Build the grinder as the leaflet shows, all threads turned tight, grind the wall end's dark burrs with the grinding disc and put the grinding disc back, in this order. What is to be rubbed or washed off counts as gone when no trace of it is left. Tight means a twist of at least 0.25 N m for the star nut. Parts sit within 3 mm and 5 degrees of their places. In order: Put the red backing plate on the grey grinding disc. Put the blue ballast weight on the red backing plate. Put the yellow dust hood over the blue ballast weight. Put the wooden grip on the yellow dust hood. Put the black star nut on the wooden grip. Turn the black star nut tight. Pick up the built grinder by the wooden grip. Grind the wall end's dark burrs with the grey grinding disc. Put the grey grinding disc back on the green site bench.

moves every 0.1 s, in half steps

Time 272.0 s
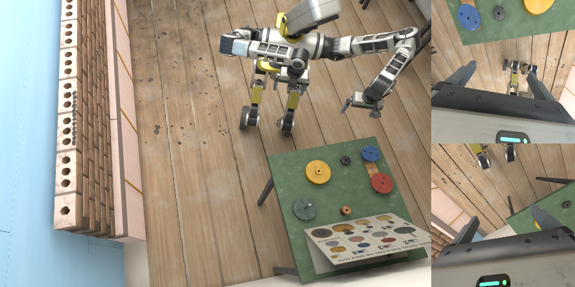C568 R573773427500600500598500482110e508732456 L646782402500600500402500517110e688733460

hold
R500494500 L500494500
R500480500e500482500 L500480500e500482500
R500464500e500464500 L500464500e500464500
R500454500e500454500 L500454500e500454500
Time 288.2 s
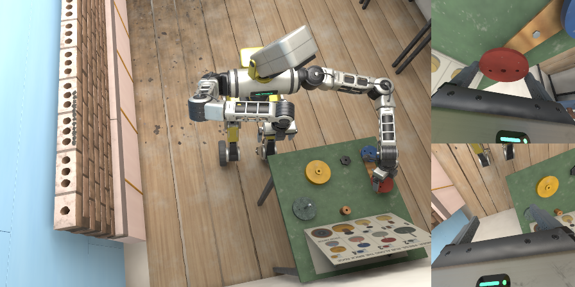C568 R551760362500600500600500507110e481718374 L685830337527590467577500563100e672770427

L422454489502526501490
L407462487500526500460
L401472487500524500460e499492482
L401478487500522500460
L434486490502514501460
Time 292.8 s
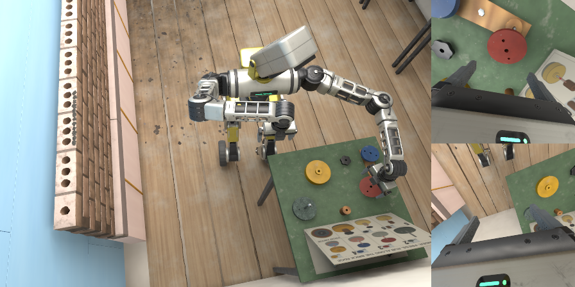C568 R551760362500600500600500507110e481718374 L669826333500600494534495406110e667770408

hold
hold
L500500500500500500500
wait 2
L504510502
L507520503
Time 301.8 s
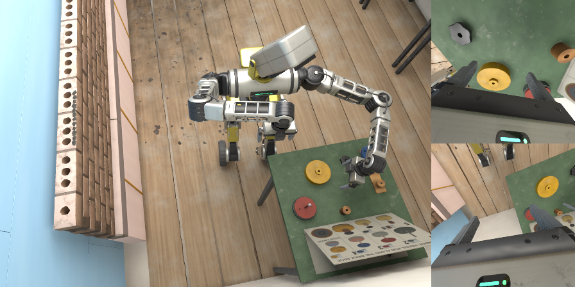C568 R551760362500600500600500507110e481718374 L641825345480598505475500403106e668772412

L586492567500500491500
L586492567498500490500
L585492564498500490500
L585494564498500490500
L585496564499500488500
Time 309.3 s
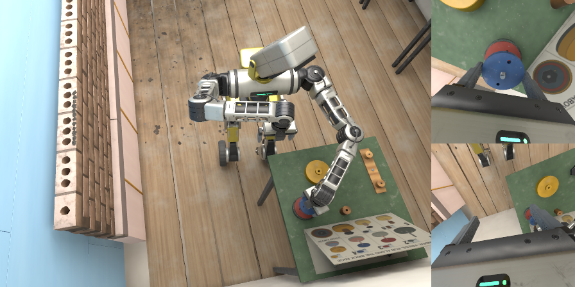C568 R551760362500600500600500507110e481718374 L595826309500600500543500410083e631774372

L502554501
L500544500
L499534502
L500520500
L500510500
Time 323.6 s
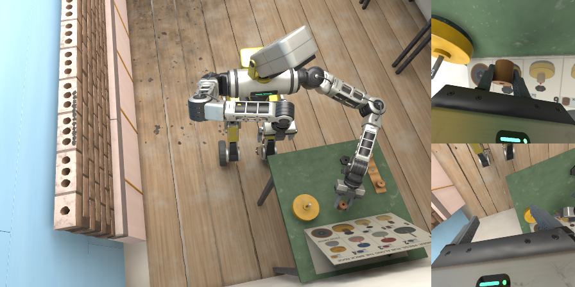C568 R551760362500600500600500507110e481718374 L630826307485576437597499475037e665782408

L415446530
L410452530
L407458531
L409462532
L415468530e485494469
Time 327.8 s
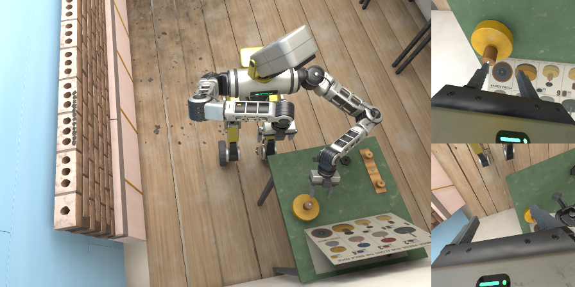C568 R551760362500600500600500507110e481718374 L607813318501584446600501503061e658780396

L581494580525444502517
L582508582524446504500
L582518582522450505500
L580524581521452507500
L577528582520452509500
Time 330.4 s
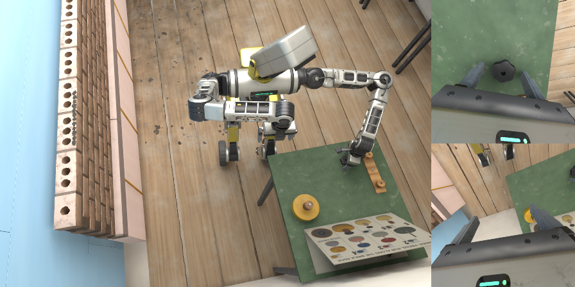C568 R551760362500600500600500507110e481718374 L653844368500600500525500597078e673770435

L500506500
hold
hold
L500500500500500500460
L500500500500500500460
L500500500500500500460
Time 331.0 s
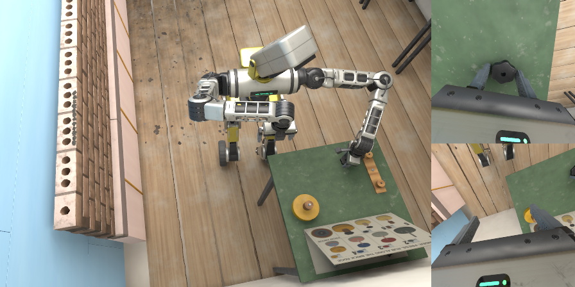C568 R551760362500600500600500507110e481718374 L653845368500600500525500597055e673771435

L500500500500500500490
L500500500500500500490
L500500500500500500490
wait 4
L498492499
L496480498
L489462491500494500500
L479446478500486500500
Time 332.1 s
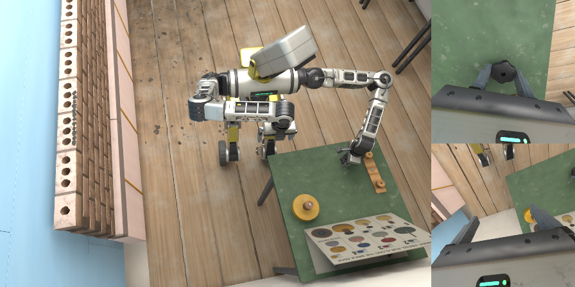C568 R551760362500600500600500507110e481718374 L652840368500600500523500597049e673770435

L461440461500478500500
L447442446500474500500e491520437
L436448437501472498500e484524418
L432452432500474500500e475522408
L429460429500476500500e468518405
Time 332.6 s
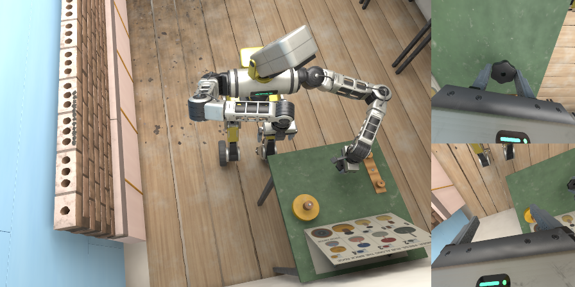C568 R551760362500600500600500507110e481718374 L637825353500600500500500600049e670775417

L429464429500478500500
L427466428500480500500
L428466426500480500500
L428470426500478500500
L426474425498478499500
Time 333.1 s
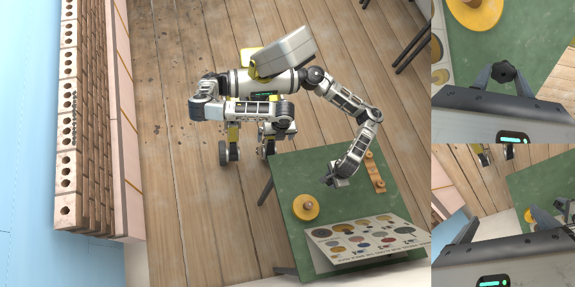C568 R551760362500600500600500507110e481718374 L618816333500600501480499598049e656777392

L425476427498478499500
L425478427498478499500
L424482425497476501500
L426486425497472501500
L433496433498470499500
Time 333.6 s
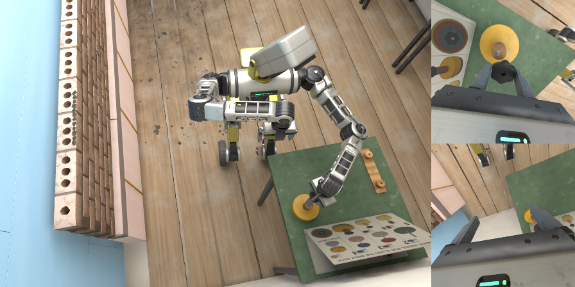C568 R551760362500600500600500507110e481718374 L597811313500600501458499591049e633773373

L444504444498470499500
L462510461498478499500
L481510478498486499500
L495508491499492502500
L499504497
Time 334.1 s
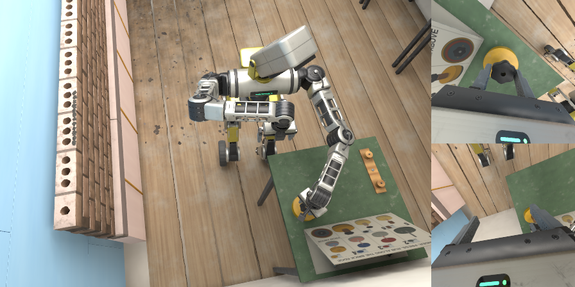C568 R551760362500600500600500507110e481718374 L588812304500600500442500582049e620771367

hold
hold
hold
L510500507
L520500513
L530504520
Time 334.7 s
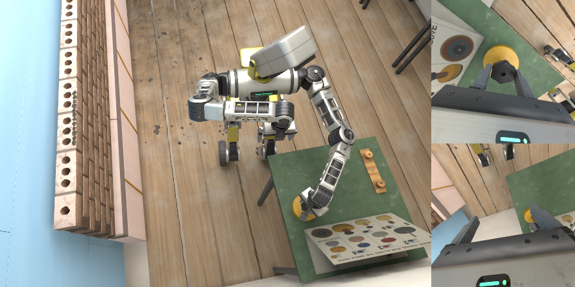C568 R551760362500600500600500507110e481718374 L590813305500600500442500582049e623772368

L532508521
L524516515
L512522508
L505524504
L502524501
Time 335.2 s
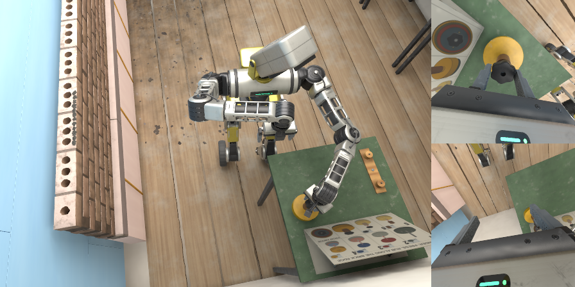C568 R551760362500600500600500507110e481718374 L595817309500600500442500582049e629775371

L500518500
L498510499
L500508500
hold
hold
L500508500500544500500
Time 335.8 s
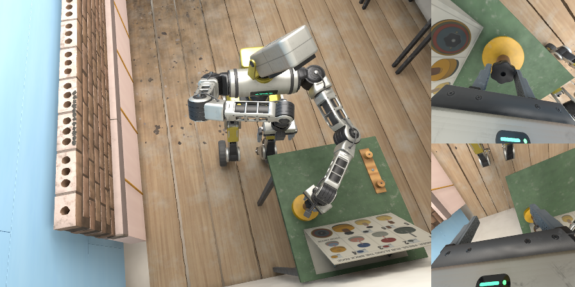C568 R551760362500600500600500507110e481718374 L595819309500600500442499582049e629776371

L500508500500590500500
L500508500500608500500
L500508500500608500500
L500508500499610502500
L500508500499610502500
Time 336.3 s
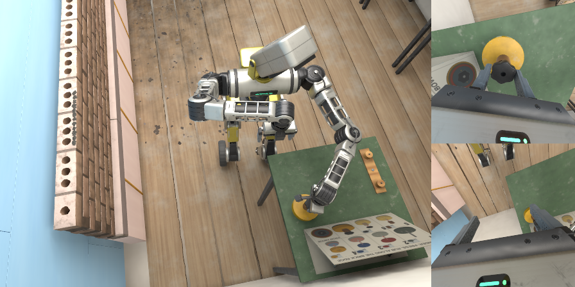C568 R551760362500600500600500507110e481718374 L595819309500600500520500598049e630775371

L500508500500610500500
L500508500500610500500
L500508500499608502500
L500508500499608502500
L500508500499610502500
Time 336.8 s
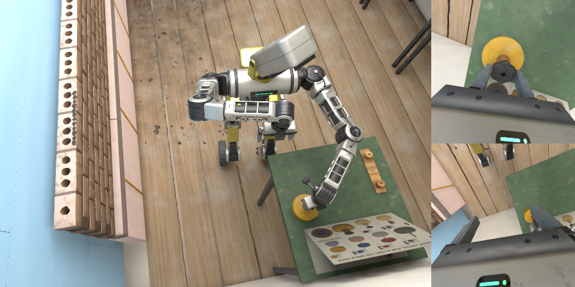C568 R551760362500600500600500507110e481718374 L595819309500600500597500526049e630773371

L500508500501610503500
L500508500502610501500
L500508500502610501500
L500508500501610503500
L500508500501608503500
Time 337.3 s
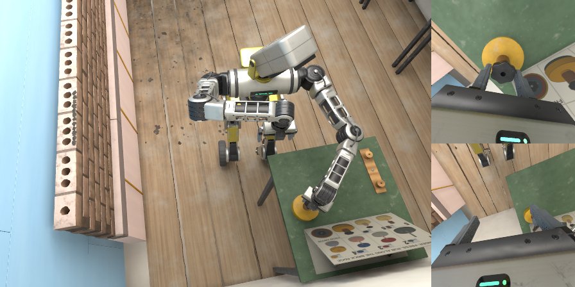C568 R551760362500600500600500507110e481718374 L595819309500600500573500432049e631772371

L500508500502608501500
L500506500502610501500
L500506500502610501500
L500506500502610501500
L500506500502610501500
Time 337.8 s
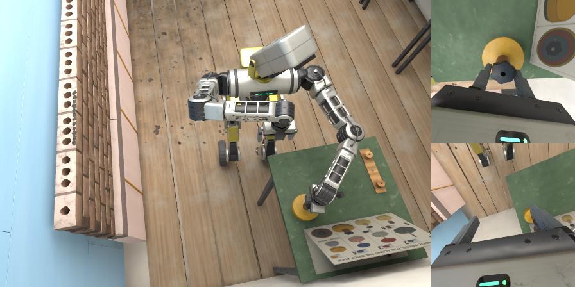C568 R551760362500600500600500507110e481718374 L595819309500600500491500400049e631771371

L500504500502610501500
L500504500502608501500
L500504500502608501500
L500504500502610501500
L500502500502610501500
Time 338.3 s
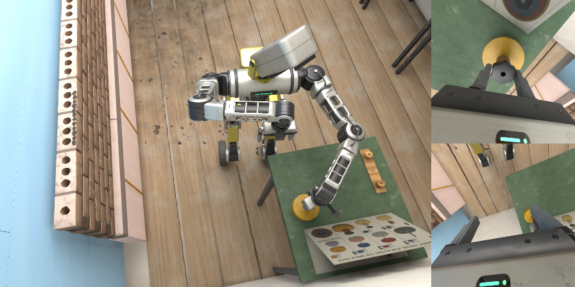C568 R551760362500600500600500507110e481718374 L595819309500600500407500464049e631770371

L500502500500610500500
L500502500500602500500
L500502500500564500500
hold
hold
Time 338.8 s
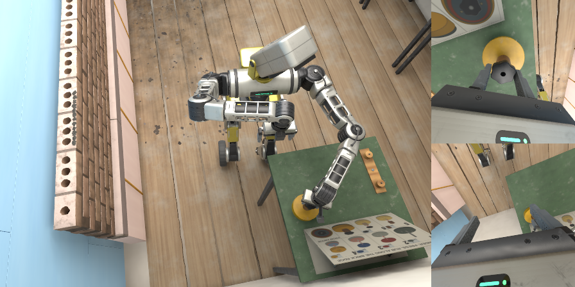C568 R551760362500600500600500507110e481718374 L595819309500600500405500531049e631769371

hold
L500502500500454500511
L500502500500408500500
L500500500500392500500
L500500500500390500500
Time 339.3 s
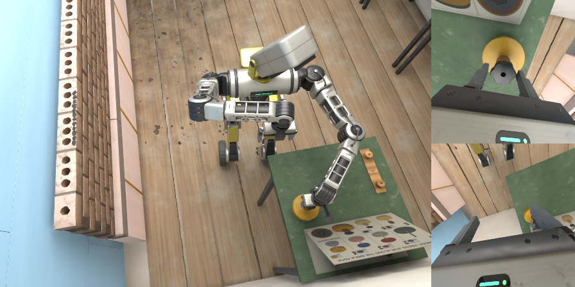C568 R551760362500600500600500507110e481718374 L595819309500600500401500488060e631770371

L500500500501390498500
L501500498501390498500
L501500498500390500500
L500500500500390500500
L500500500500390500500
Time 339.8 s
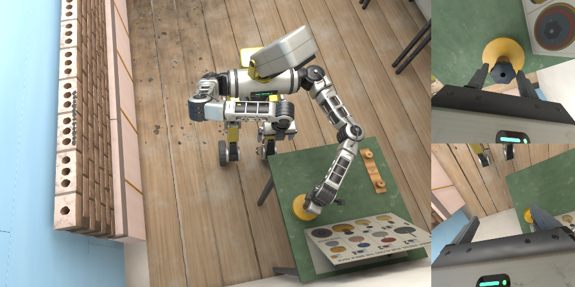C568 R551760362500600500600500507110e481718374 L595819309500600501468501405060e631770371

L498500499498390499500
L500500500499390497500
L500500500500390500500
L500500500500390500500
L500500500500390500500
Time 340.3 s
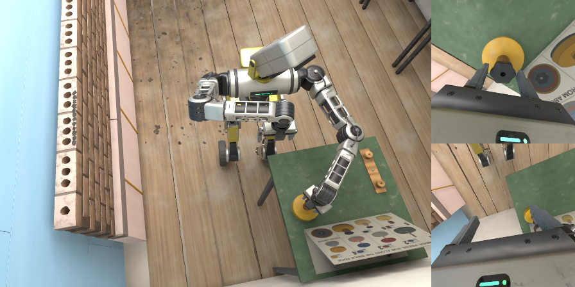C568 R551760362500600500600500507110e481718374 L595819309499600500565501424060e631771371

L500500500500390500500
L500500500500390500500
L500500500501390498500
L500500500501390498500
L500500500500390500500
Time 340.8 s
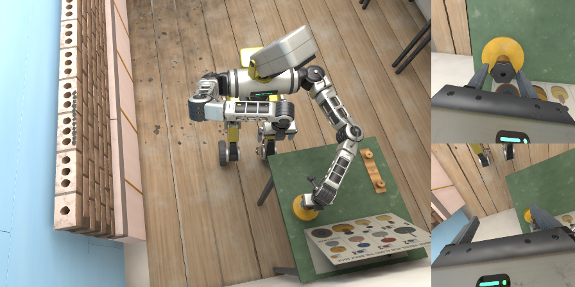C568 R551760362500600500600500507110e481718374 L595819309500600500599500517060e631772371

L500500500500390500500
L500500500501390498500
L500500500501390498500
L500500500500390500500
L500500500500390500500e497514501
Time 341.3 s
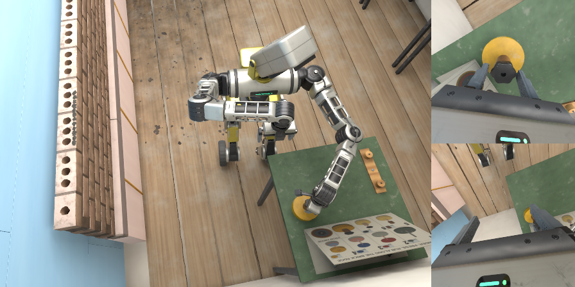C568 R551760362500600500600500507110e481718374 L595819309500600500537500593060e630774371

L500500500500390500500
L499502502501390498500
L500500500501390498500
L500500500500398500500
L500500500500436500500
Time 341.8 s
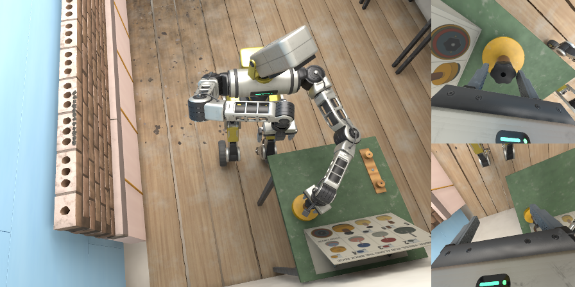C568 R551760362500600500600500507110e481718374 L595819309500600500441500581060e629776371

L500500500500484500460
L500500500500542500460
L500500500500588500460
L500500500500606500490
L500500500500610500490
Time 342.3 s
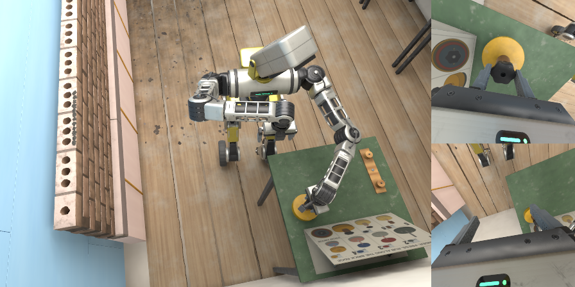C568 R551760362500600500600500507110e481718374 L595819309500600500480500598049e630775371

L500500500500610500490
L500500500499610502500
L500500500499610502500
L500500500500610500500
L500500500500610500500
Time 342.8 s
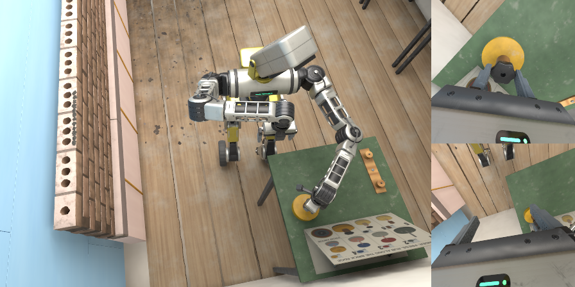C568 R551760362500600500600500507110e481718374 L595819309500600500573500568049e630774371

L500500500499610502500
L500500500501612503500
L500500500502612501500
L500500500499610502500
L500500500499610502500
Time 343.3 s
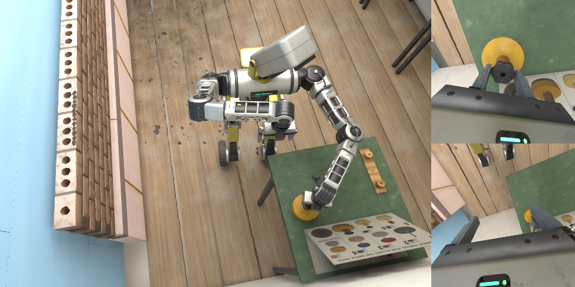C568 R551760362500600500600500507110e481718374 L595820309500600500596500472049e631772371

L500500500499610502500
L500500500501610503500
L500500500502610501500
L500500500502610501500
L500500500502610501500
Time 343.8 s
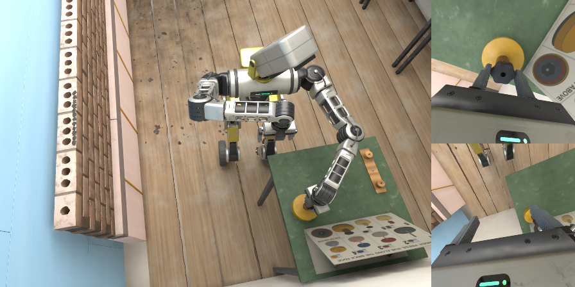C568 R551760362500600500600500507110e481718374 L595820309500600500525500403049e631771371

L500500500502610501500
L500500500502610501500
L500500500502610501500
L500500500502610501500
L500500500502610501500
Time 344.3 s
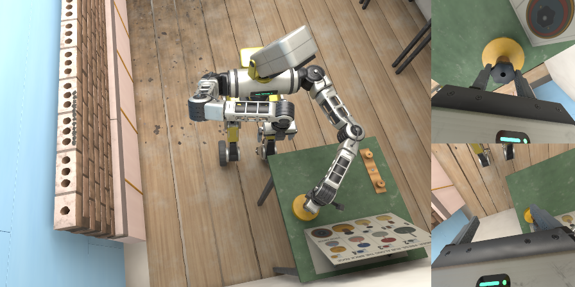C568 R551760362500600500600500507110e481718374 L595820309500600500430500428049e631770371

L500500500502612501500
L500500500500612500500
L500500500500610500500
L500500500500602500500
L500500500500564500500
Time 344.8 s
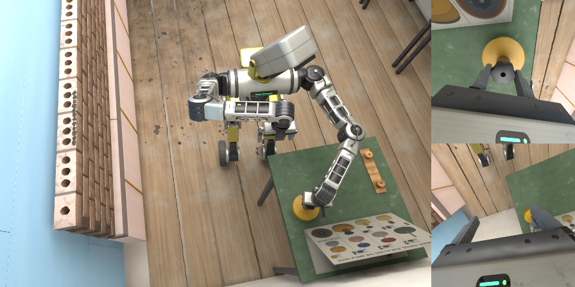C568 R551760362500600500600500507110e481718374 L595820309500600500402500521049e631770371

L500500500500524500500
hold
hold
L500500500500454500511
L500500500500408500500
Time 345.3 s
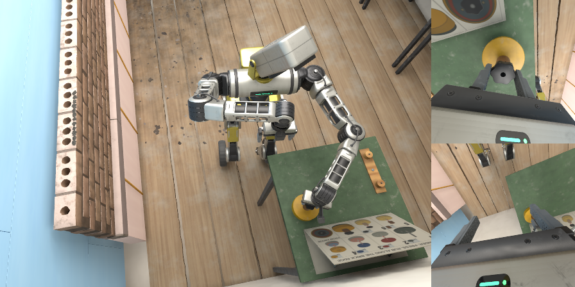C568 R551760362500600500600500507110e481718374 L595820309500600500402500519049e631769371

L500500500501390498500
L500500500501390498500
L500500500500390500500
L500500500500390500500
L500500500500390500500
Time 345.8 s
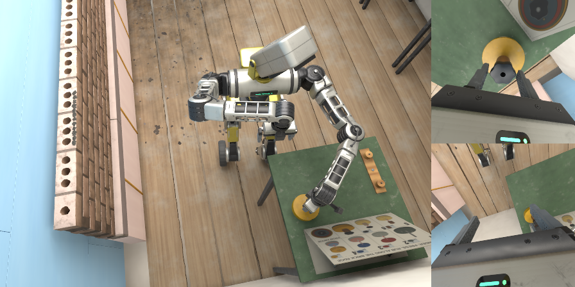C568 R551760362500600500600500507110e481718374 L595820309500600501433501426060e631770371

L500500500500390500500
L502500501501390498500
L500500500501390498500
L498500499498390499500
L500500500498390499500
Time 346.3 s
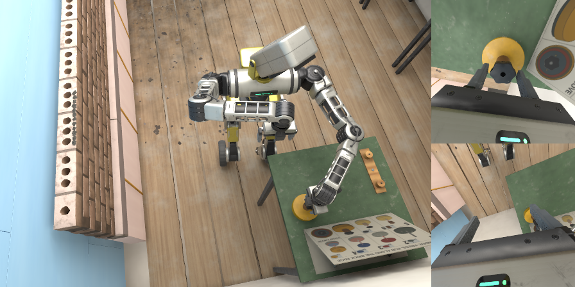C568 R551760362500600500600500507110e481718374 L595820309500600501519501402060e631771371

L502500501500390500500
L500500500500390500500
L500500500500390500500
L500500500500390500500
L500500500501390498500
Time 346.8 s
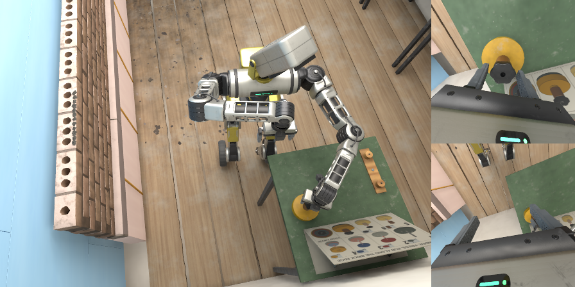C568 R551760362500600500600500507110e481718374 L595820309499600500597501476060e631772371

L498500499501390498500
L498500499500390500500
L500500500500390500500
L502500501501390498500
L500500500501390498500e496512500
